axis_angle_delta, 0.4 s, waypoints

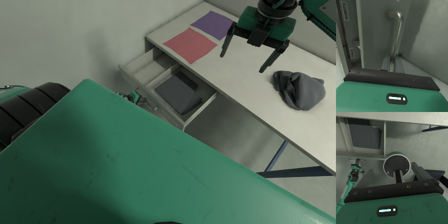R 501 14 1177, 0 0 -100, 0 -100 0, 110. L 428 414 707, 68 -19 -71, -68 17 -71, 12. Base. Head 32 63. Camera 109 35 1474, 38 24 -89, 52 -85 0

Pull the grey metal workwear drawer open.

right position: 0.0 0.0 0.0; rotation: 0.49 -0.86 -0.14 0.1
left position: -2.2 0.8 0.1; rotation: 0.99 -0.07 -0.09 0.4; gripper: 0.8
base: 0.0 0.0 0.0
